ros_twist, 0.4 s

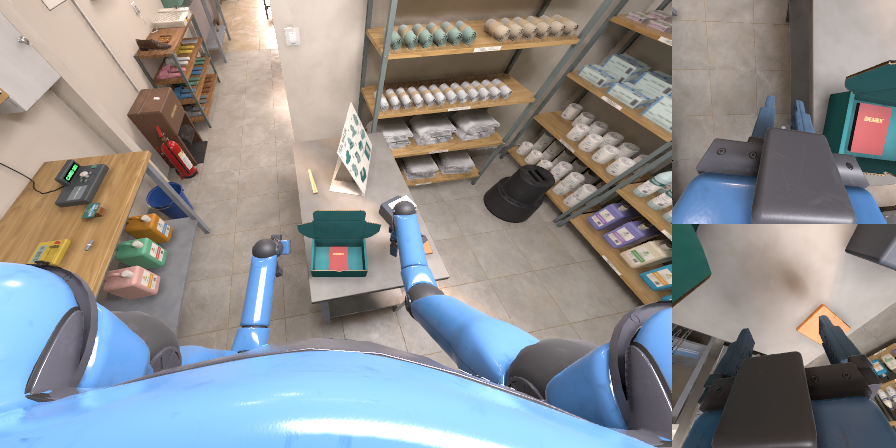R 556 -237 87, -3 -15 -99, 86 -51 5, 94. L 508 245 114, 53 3 -85, 6 -100 0, 26. Base. Camera 100 4 929, 54 3 -84, 6 -100 0

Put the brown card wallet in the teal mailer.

right_twist: {linear: {x: 0.059, y: -0.195, z: -0.030}, angular: {x: -0.21, y: 0.16, z: 1.45}}
right_gripper: {position: 0.094}
left_twist: {linear: {x: 0.000, y: 0.000, z: 0.000}, angular: {x: 0.00, y: 0.00, z: 0.00}}
left_gripper: {position: 0.026}
cmd_vel: {linear: {x: 0.000, y: 0.000}, angular: {z: 0.000}}
